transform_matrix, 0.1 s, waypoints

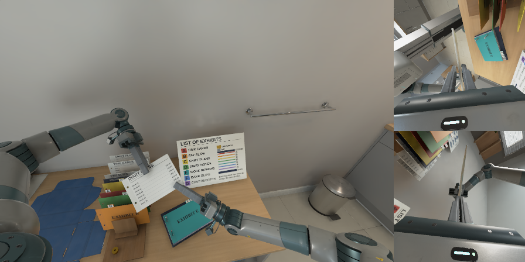R 462 240 306, 6 94 33, -68 -20 70, 3. L 458 376 342, -40 -70 -59, 68 20 -70, 20. Base. Camera 138 34 852, 75 29 -59, 36 -93 0
right matrix: -0.730 -0.681 0.058 0.462 0.263 -0.202 0.943 0.240 -0.630 0.704 0.327 0.306; gripper: 0.003
left matrix: -0.612 0.683 -0.398 0.458 0.681 0.200 -0.704 0.376 -0.401 -0.703 -0.588 0.342; gripper: 0.020
base: 0.000 0.000 0.000

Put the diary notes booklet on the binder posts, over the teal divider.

right matrix: -0.733 -0.679 0.051 0.461 0.260 -0.210 0.942 0.232 -0.629 0.704 0.331 0.304; gripper: 0.000
left matrix: -0.614 0.681 -0.399 0.465 0.682 0.204 -0.702 0.388 -0.397 -0.704 -0.590 0.353
base: -0.001 0.000 0.000
